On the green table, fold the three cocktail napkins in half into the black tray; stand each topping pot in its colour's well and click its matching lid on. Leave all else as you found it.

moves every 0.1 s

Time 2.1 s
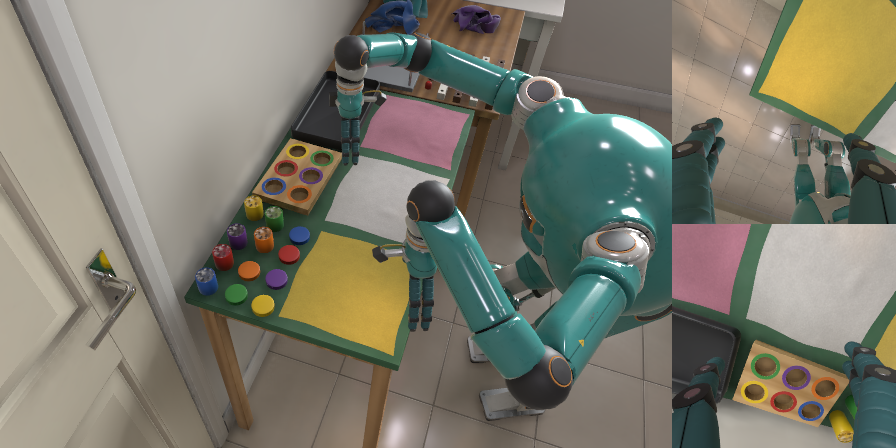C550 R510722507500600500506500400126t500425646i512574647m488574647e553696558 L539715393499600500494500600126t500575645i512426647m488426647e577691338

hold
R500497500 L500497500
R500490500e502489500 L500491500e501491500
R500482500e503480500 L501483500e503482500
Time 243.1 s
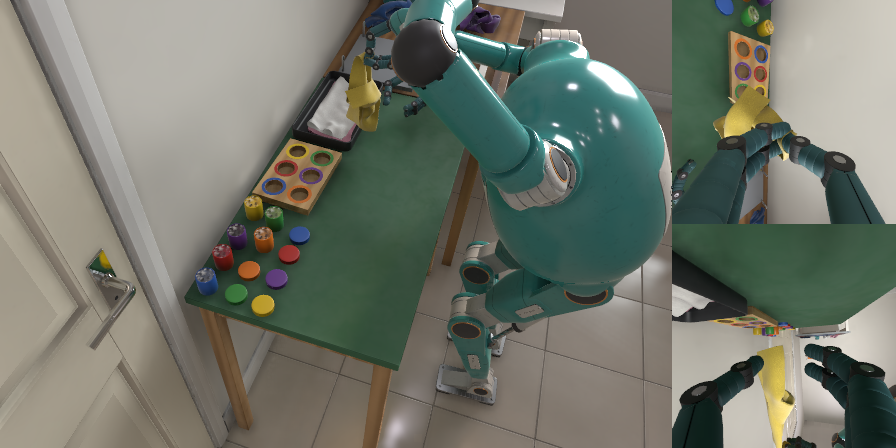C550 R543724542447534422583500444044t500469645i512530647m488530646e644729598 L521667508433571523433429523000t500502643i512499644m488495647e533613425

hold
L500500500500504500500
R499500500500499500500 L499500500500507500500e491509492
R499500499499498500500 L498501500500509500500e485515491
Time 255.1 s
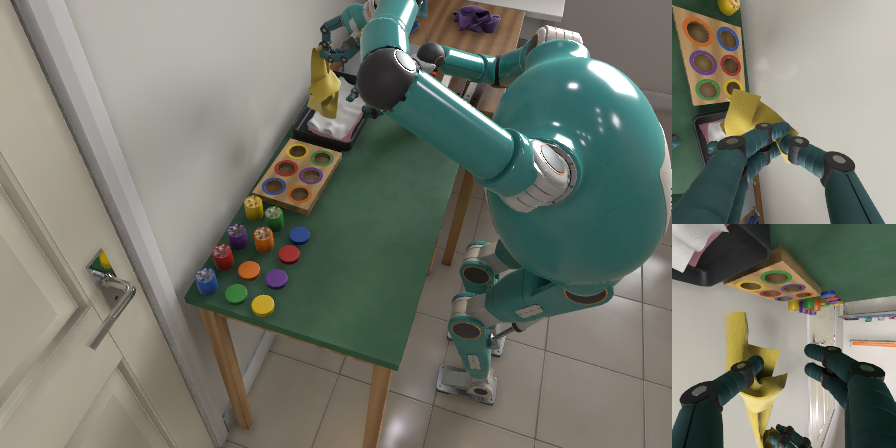C550 R517714530421522443559502419044t500469645i512530647m488530646e623734595 L497670520435570529436429529000t500500642i512498645m488496646e521627429

hold
hold
hold
hold
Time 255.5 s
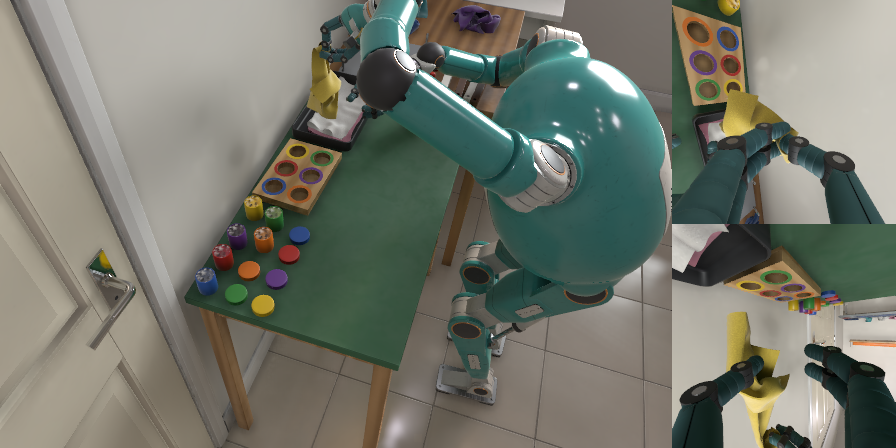C550 R517714530421522443559502419044t500469645i512530647m488530646e623734595 L497670520435570529436429529000t500500642i512498645m488496646e521627429

hold
hold
hold
hold
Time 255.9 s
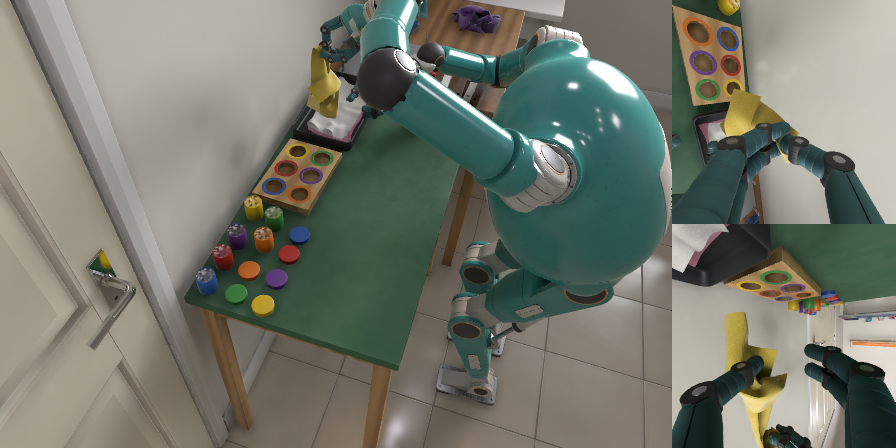C550 R517714530421522443559502419044t500469645i512530647m488530646e623734595 L497670520435570529436429529000t500500642i512498645m488496646e521627429

hold
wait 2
Re500482515
Re500463529
Re498455530
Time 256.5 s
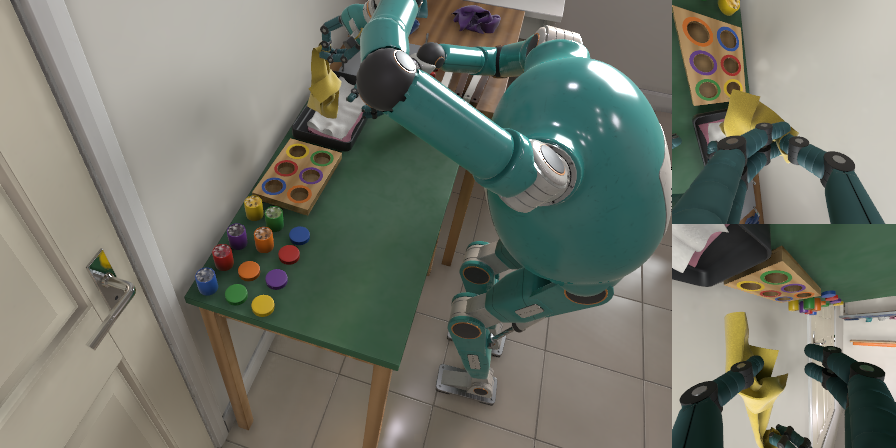C550 R517714530421522443559502419044t500469645i512530647m488530646e623727601 L497670520435570529436429529000t500500642i512498645m488496646e521627429

Re497457525
Re495460520
R501501499e494464515
Re494467512
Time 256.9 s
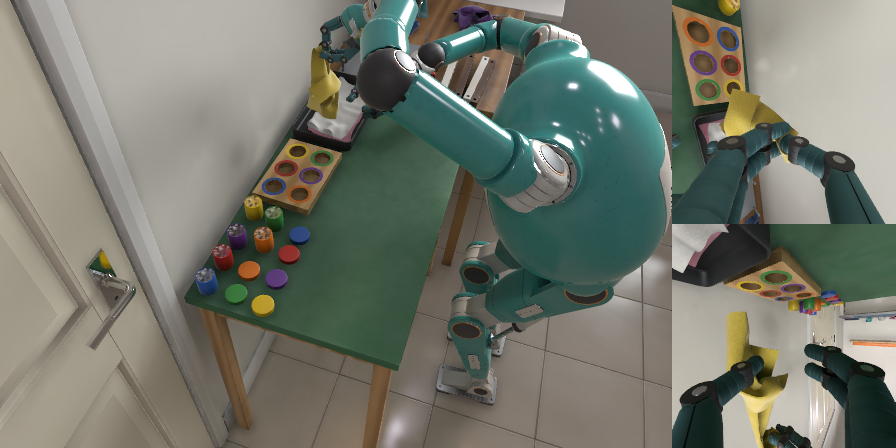C550 R517714530421521443559503419044t500469645i512530647m488530646e621710610 L497670520435570529436429529000t500500642i512498645m488496646e521627429

Re494470509
Re494474507
Re494477505
R500501500500499499500e495480504
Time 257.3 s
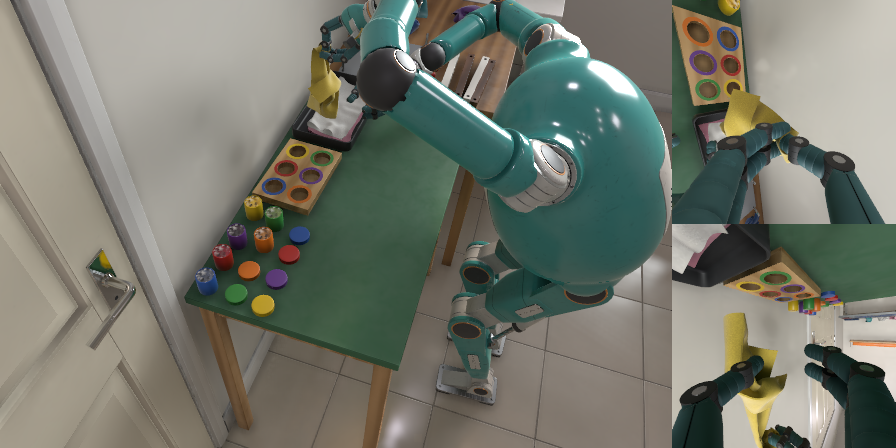C550 R517714530420521443558503419044t500469645i512530647m488530646e619698613 L497670520435570529436429529000t500500642i512498645m488496646e521627429

Re495481503
Re495482503
Re495482503
Re495483502
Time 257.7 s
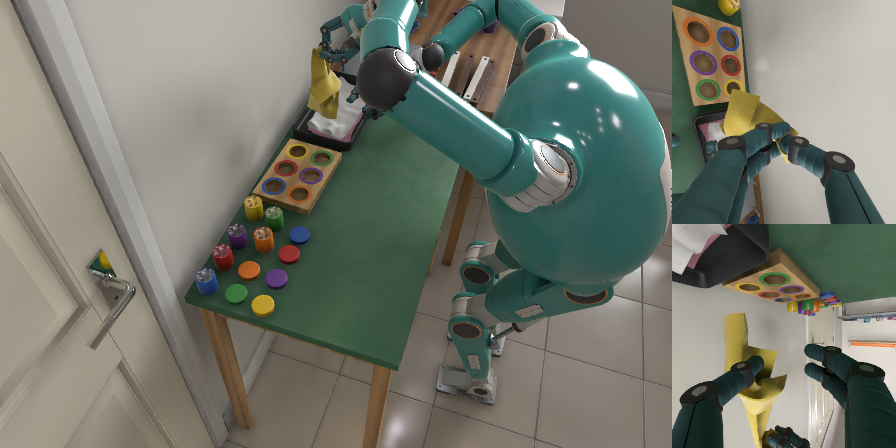C550 R517714530421521443559503419044t500469645i512530647m488530646e617690614 L497670520435570529436429529000t500500642i512498645m488496646e521627429

R501500500e495484501
Re496485501
Re494484500
Re494483500
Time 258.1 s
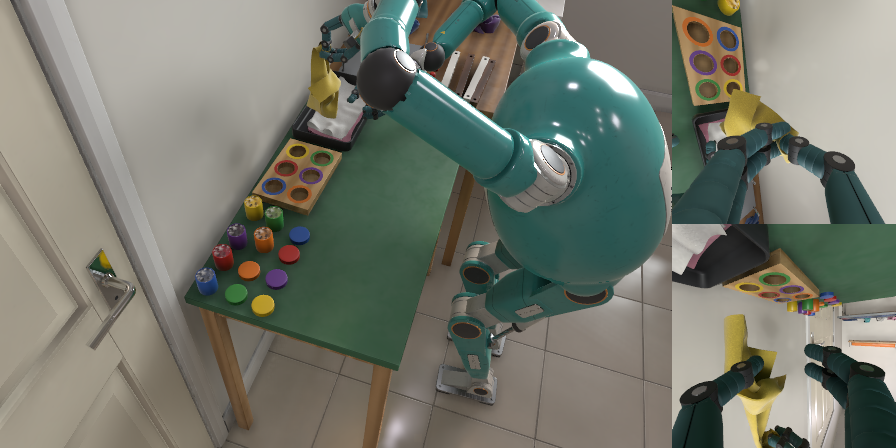C550 R517714530421521443559503419044t500469645i512530647m488530646e615683615 L497669520435570529436429529000t500500642i512498645m488496646e521627429

hold
R500500500
hold
hold
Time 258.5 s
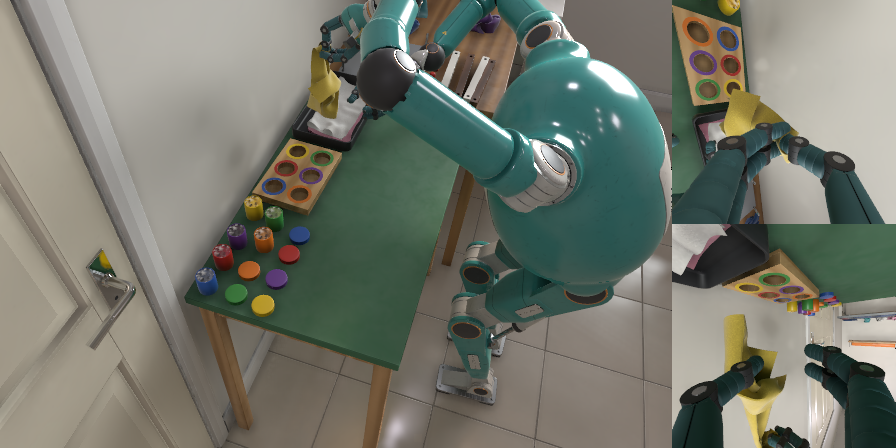C550 R517714530421521443559502419044t500469645i512530647m488530646e614681615 L497670520435570529436429529000t500500642i512498645m488496646e521627429

R499500499500501500500 L500500500500497500500
R497499498500503500500 L499500500500493500500
R497499497500504500500 L499500501500490500500
R496499497500504500500 L498500502500489500500
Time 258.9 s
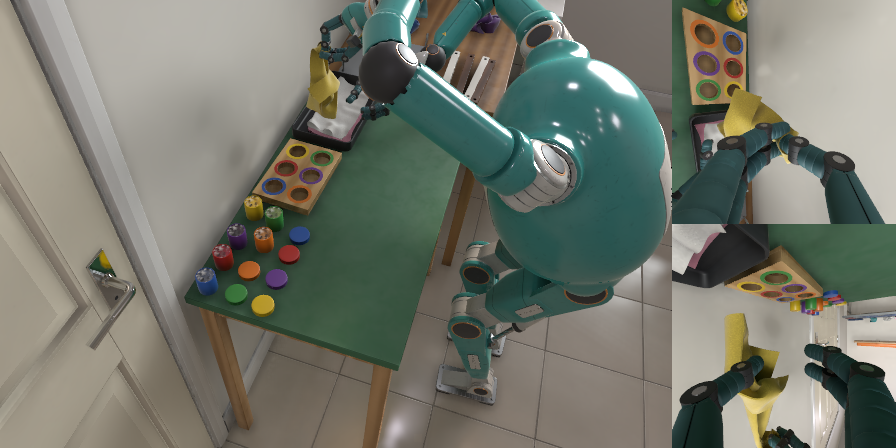C550 R516714529418521446555502417044t500469645i512530647m488530646e612681614 L497670520432570522433429521000t500500642i512498645m488497646e522626433

R496499496500504500500 L498501502500487500500
R496498496500504500500 L497501502500486500500t500477484
R495498496499505500500 L497500502500485500500
R495498495499506501500 L498500502500484500500
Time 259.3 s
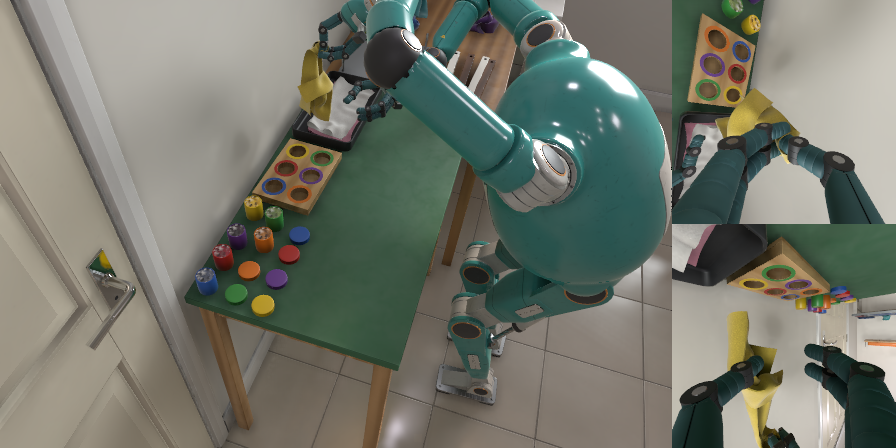C550 R514713527415520452550502413044t500469645i512530647m488530646e608682614 L496670520429570507430429506000t500500641i512498645m488496646e524626441

R495498495500506501500 L498501502500483500500
R495498495500506500500 L497501502500483500500
R494499495499506500500 L497500502500482500500
R494499494499506500500 L497500502500482500500
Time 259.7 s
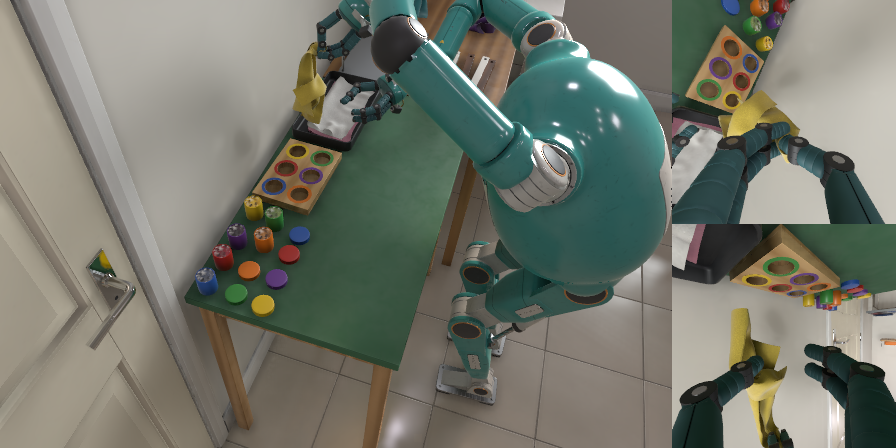C550 R512712525411519460541501409044t500469645i512530647m488530646e602685612 L494670521430570488431429487000t500500641i512498645m488496647e528626452

R494498495500506500500 L496501502499482500500
R494498495500506501500 L496501502499482500500
R494498495500506501500e484505493 L496501502500482500500
R495498494499506500500e483504492 L496501502500483500500
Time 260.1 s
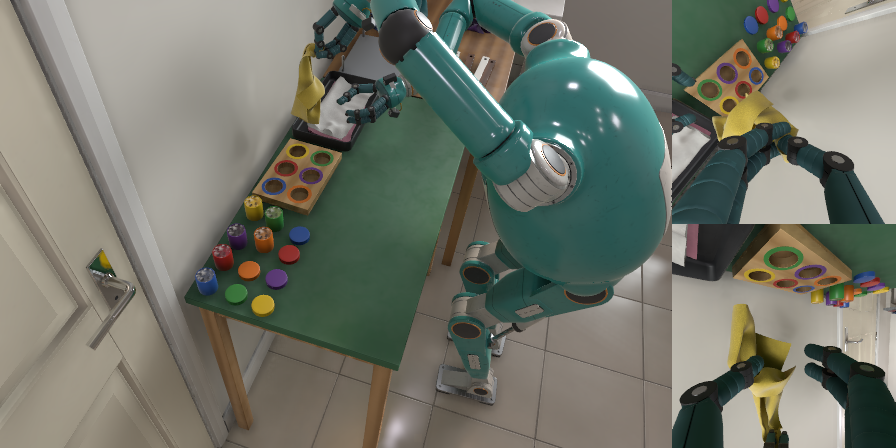C550 R509711523407518468533501406044t500469645i512530647m488530646e595687609 L493670521436571469436429469000t500499641i512499645m488496647e532630463

R495498494499506500500 L496501502500484500500
R495499495500506500500 L497502502500484500500e514508524
R495498496500505500500 L497501501500484500500
R496498496499504501500 L497499501500486501500e513510523
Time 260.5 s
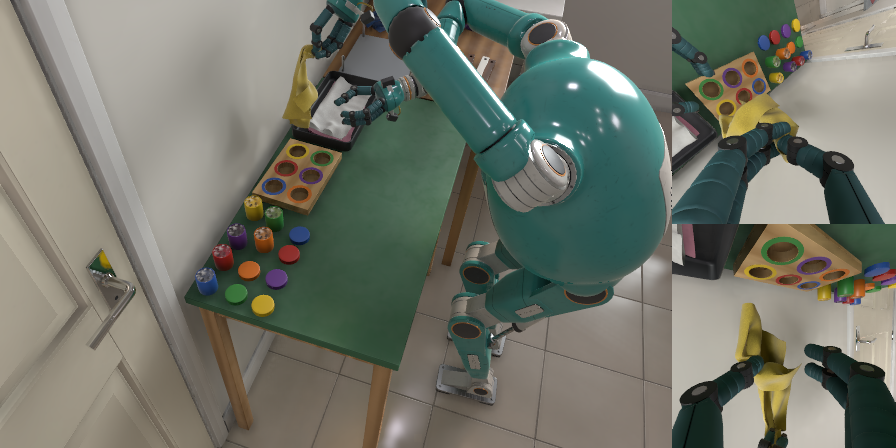C550 R507711521405518475525500403044t500469645i512530647m488530646e588690606 L492670521446571455445430455000t500499641i512499645m488496647e537634473

R496498496500504501500 L496500501499487501500
R496499497500505500500 L497501501499488500500
R496499497500504500500 L497503500499490499500e514517522
R497499497500503500500 L498500500500492500500
